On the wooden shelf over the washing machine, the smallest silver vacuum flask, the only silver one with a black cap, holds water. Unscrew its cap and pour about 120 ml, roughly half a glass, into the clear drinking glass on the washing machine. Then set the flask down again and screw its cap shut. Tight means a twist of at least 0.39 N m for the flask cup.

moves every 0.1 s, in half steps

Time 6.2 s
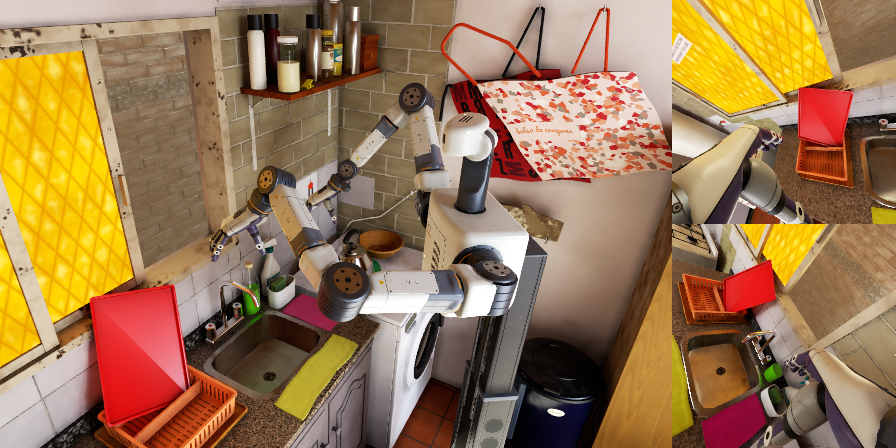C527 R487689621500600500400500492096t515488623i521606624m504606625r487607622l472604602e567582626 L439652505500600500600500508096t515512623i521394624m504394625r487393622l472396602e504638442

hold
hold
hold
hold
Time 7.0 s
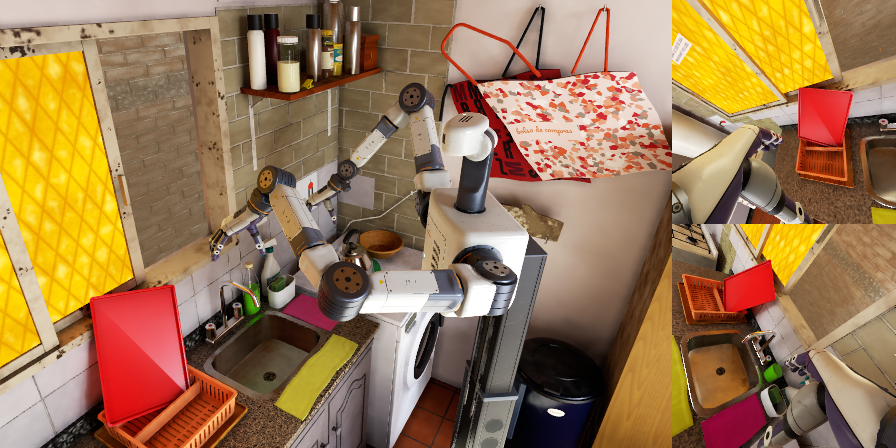C527 R487690621500600500400500492096t515488623i521606624m504606625r487607622l472604602e567582626 L439652505500600500600500508096t515512623i521394624m504394625r487393622l472396602e504638442

R507464514494514513500t500501500i500499500r500499500
R514444521490520520500m500499500
R519434525489524523500t500502500i500499500m500498500r500499500l500499501
R520430527488526525500t500500501m500499500
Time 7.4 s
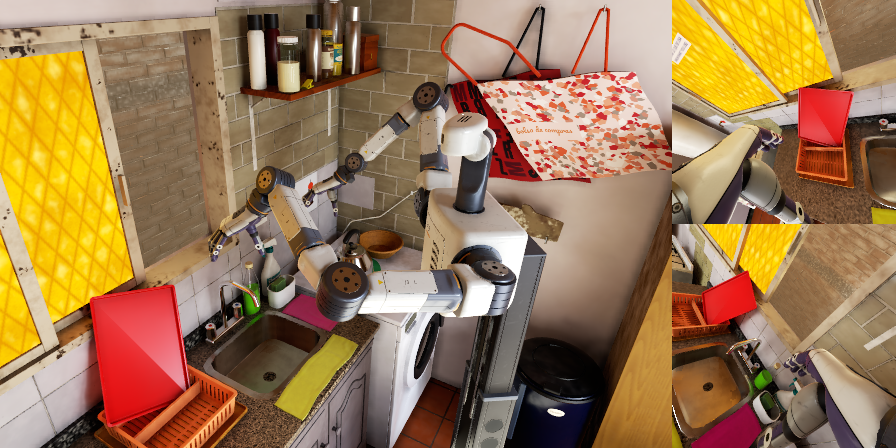C527 R488679625486599494401487506096t515490623i521604624m504605625r487606622l472604602e581581626 L439652505500600500600500508096t515512623i521394624m504394625r487393622l472396602e504638442

R516434526487524524500m500499500r500499500
R509452520491518516500
R504474511494512508500t500501500
R501484508496508508500
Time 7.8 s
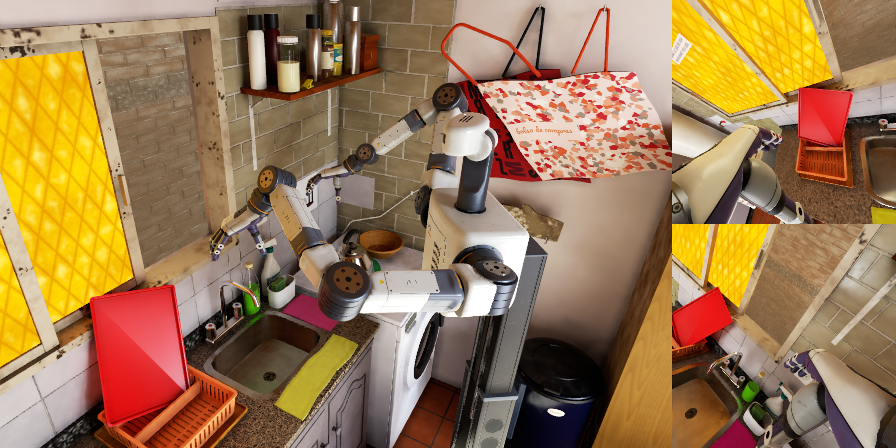C527 R491668629473596490405475520096t515490624i521604624m504605625r488605622l472603603e593582624 L439652505500600500600500508096t515512623i521394624m504394625r487393622l472396602e504638442

R500484506496506508500
R505482507498506505500
R505482509498506505500e521506499
R505482507498506507500e525512504
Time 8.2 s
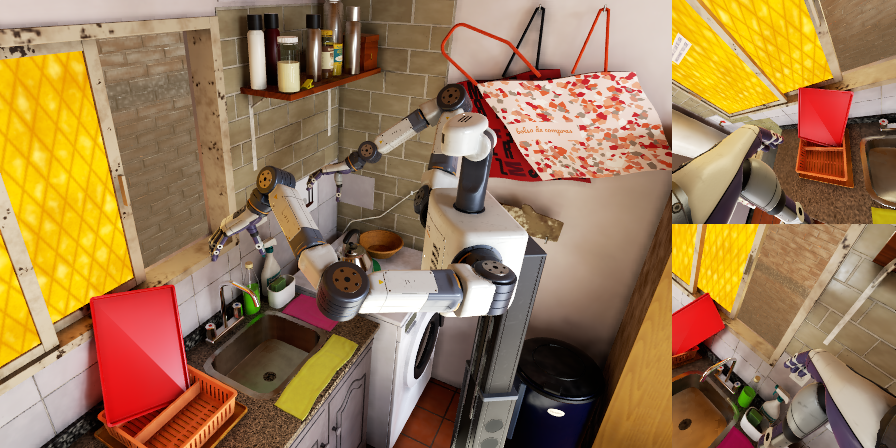C527 R491665630468594489408471525096t515490623i521604624m504605625r488605622l472603603e598583624 L439652505500600500600500508096t515512623i521394624m504394625r487393622l472396602e504638442

R505480507496508508500i500499500m500499500e530516507
R506468513495512510500e544522506
R510458518491516516500e560532507
R515446520489520518500t500501501i500500501m500499500r500499500l500499501e570540505
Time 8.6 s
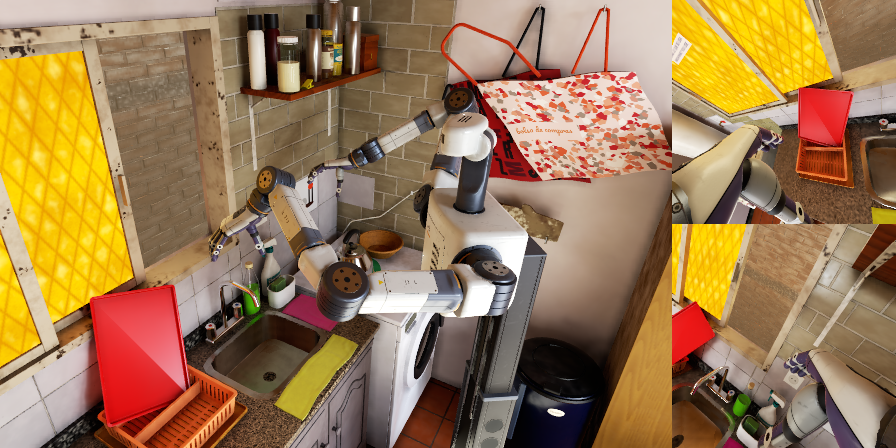C527 R492659633460591489412465533096t515490623i521603624m504604625r488605622l472603603e606587625 L438652505500600500600500508096t515512623i521394624m504394625r487393622l472396602e504638442

R519440523488522521500e570544505
R517434524487526524500i500499501m500499500r500499500e570558512
R515432524488526525500r500499500e567576523
R513434525488526525500t500501500i500498500m500499500r500499500e559590530
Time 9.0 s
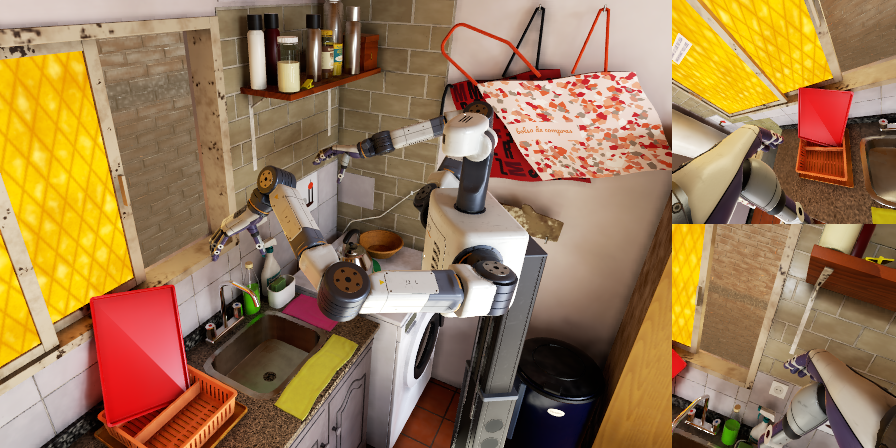C527 R495645638443582490427455552096t515491624i521603625m504603625r488603622l472601604e620599628 L439652505500600500600500508096t515512623i521394624m504394625r487393622l472396602e504638442

R514434527487526524500i500499500m500499500e546598535
R514432527488526525500t500502500i500502499r500499500l500501500e530598536
R513432525488526525500t500501500i500503499m500499500e515590537
R514434523488526525500t500501500r500499500l500499500e499586539
